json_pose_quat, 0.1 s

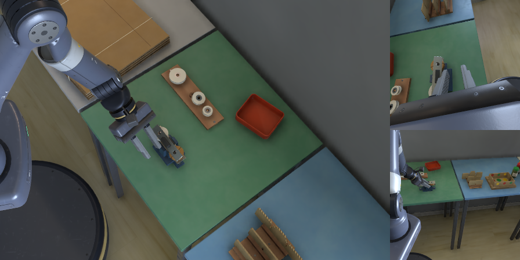R 489 -17 88, 39 -57 -72, -82 -58 1, 30. Base. Camera 435 -523 1292, 14 41 -90, 98 -21 5
{"arm": {"position": [0.489, -0.017, 0.088], "rotation": [0.176, 0.825, -0.426, 0.328], "gripper": 0.030}, "base": [0.000, 0.000, 0.000]}

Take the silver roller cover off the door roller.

{"arm": {"position": [0.505, -0.007, 0.101], "rotation": [0.158, 0.847, -0.362, 0.356], "gripper": 0.032}}
